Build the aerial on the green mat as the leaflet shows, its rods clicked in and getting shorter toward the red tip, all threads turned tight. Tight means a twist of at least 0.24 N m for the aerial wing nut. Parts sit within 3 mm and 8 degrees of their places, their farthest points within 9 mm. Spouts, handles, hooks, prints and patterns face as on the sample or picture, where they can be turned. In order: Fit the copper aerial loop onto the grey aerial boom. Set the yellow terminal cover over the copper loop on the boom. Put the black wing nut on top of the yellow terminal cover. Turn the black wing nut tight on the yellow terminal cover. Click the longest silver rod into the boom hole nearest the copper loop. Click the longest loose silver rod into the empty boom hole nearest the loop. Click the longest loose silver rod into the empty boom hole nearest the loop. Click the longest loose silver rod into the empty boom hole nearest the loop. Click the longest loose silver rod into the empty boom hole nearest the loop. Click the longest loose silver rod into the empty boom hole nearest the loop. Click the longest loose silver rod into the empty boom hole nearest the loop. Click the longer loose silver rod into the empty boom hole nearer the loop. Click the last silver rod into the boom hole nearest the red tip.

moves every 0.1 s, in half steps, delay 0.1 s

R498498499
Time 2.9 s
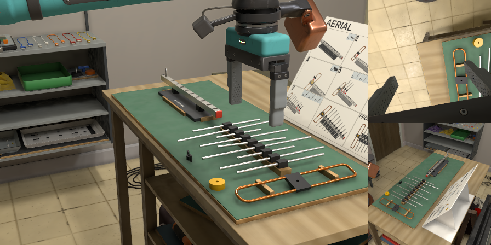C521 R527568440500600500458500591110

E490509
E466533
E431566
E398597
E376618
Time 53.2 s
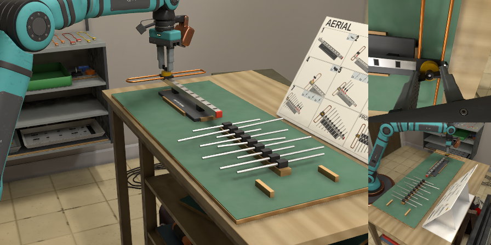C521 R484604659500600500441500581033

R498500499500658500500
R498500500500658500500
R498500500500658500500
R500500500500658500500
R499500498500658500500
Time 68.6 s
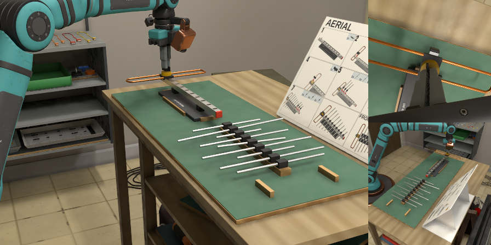C521 R484603659500600500569500573003

R498498499500660500500
R499498497500652500500
R498498498500614500500
hold
R500498498500532500500
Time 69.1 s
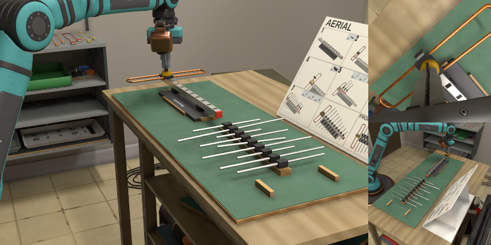C521 R484603659500600500598500482003

hold
R499498498500504500500
hold
R499498498500500500540
hold
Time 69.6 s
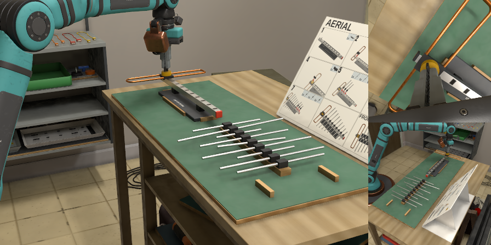C521 R484603659500600500595500469003

hold
hold
R499496496500492500500
R497496497500454500500
R497496497500410500500
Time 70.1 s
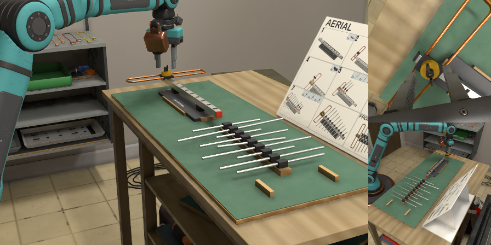C521 R484603660500600500595500469043

R497496497500372500500
R500496498500352500500
R500496498500344500500
R500496498502342500500
R499496497502342501500
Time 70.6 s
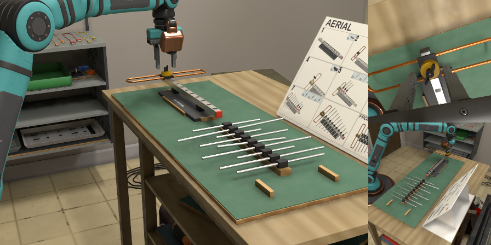C521 R484603659500600500591500541043

R498496496502342501500
R497496497500340500500
R498498497500340500500
R499498498502340499500
R500496498502342500500
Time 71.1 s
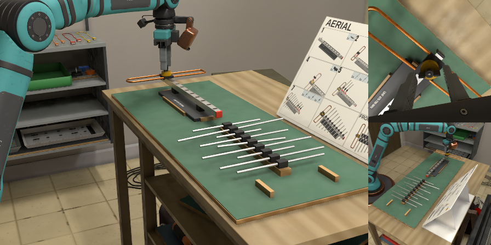C521 R484603659499600500512501599043

R500496498502342500500
R499496498500342500500
R499496497500340500500
R500498497500340500500
R499496496501340502500
